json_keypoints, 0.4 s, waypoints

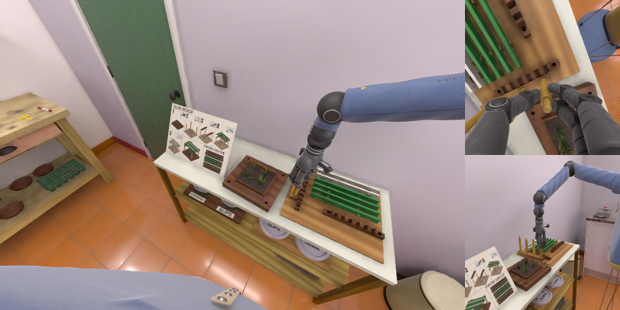R 672 -21 134, 0 0 -100, -85 53 0, 8, tips 0 -14 177, 15 18 178, -15 15 178. Base. Camera 130 33 746, 63 33 -71, 46 -89 0
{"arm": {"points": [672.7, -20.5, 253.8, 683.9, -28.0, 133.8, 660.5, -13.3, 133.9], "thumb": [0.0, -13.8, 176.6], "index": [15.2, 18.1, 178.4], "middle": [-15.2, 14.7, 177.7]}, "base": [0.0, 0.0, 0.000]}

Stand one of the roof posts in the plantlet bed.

{"arm": {"points": [673.8, -19.4, 310.2, 681.9, -24.8, 190.2, 665.0, -14.2, 190.2], "thumb": [0.0, -7.2, 174.0], "index": [15.2, 10.1, 175.4], "middle": [-15.2, 11.5, 176.6]}, "base": [-0.2, -0.1, 0.000]}
